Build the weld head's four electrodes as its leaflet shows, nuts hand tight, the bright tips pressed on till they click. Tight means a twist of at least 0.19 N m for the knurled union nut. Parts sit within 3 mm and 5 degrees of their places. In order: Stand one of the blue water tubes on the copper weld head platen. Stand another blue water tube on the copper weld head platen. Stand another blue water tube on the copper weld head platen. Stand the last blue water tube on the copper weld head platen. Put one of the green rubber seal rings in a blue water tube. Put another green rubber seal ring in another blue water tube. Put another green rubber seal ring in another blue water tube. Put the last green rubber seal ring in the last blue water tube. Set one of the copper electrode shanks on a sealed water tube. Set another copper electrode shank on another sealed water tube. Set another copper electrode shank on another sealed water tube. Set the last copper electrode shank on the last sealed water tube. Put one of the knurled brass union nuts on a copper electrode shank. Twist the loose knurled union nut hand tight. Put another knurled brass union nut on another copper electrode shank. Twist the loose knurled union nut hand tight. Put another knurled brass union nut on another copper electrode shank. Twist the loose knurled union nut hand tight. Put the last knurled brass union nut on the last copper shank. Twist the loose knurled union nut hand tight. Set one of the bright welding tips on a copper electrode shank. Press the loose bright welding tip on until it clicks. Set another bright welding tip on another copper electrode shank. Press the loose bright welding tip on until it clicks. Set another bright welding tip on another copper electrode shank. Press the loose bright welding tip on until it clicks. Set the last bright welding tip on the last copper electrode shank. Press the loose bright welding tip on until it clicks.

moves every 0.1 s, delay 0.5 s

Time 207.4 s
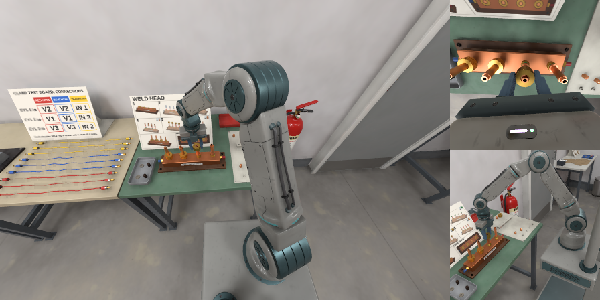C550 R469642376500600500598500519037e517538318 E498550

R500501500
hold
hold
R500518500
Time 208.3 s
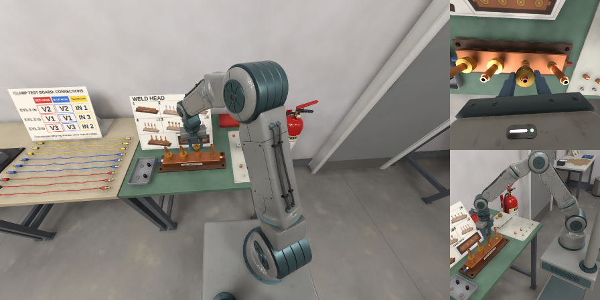C550 R469644376499600501598500519037e517539319 E498550

R500501500500555500500
R500501500500557500500
R500501500500557500500
R500501500500557500500
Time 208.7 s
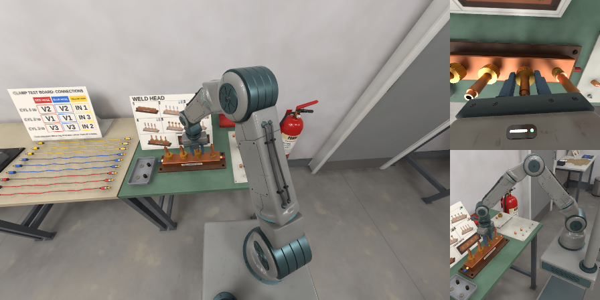C550 R469654376500600501599500513038e514542322 E498550

R500501500500557500500
R500501500500557500500
R501501500500557500500e483502490
R501501500500557500500
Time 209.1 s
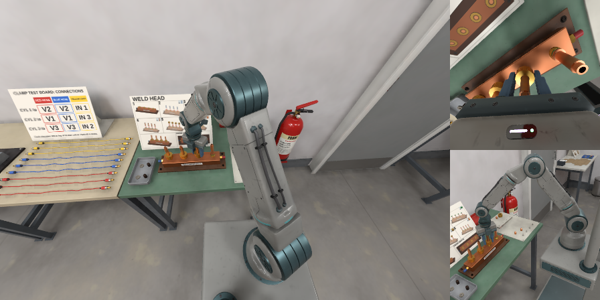C550 R469654376500600501585501448038e509541319 E498550

R501501500500558500500
R501501500500558500500
R501501500500557500500
R501501500500557500500e482505489
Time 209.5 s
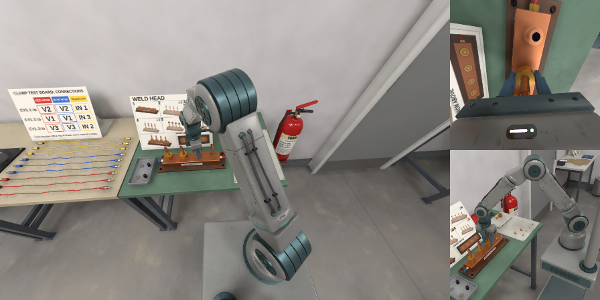C550 R469655376500600501519501402038e503542315 E498550

R501501500500557500500
R501501500501557500500
R501501500501557500500
R501501500500557500500
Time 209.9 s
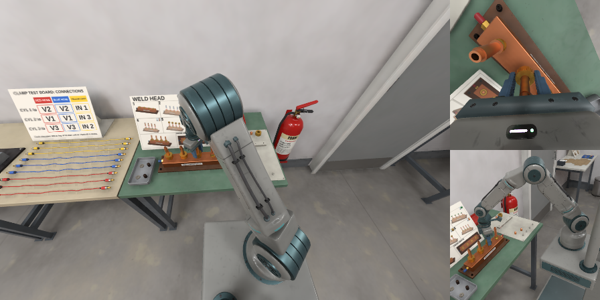C550 R469655376500600500439500421038e497543311 E498550

R501501500500557500500e481509490
R501501500500557500500
R501501500500557500500
R501501500501557500500
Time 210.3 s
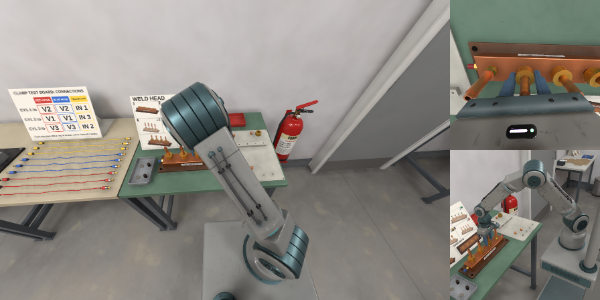C550 R469655376500600501400500492038e490545307 E498550

R501501500501557500500e481513489
R501501500501554500500
R500501500501539500500
R501501500501519500510
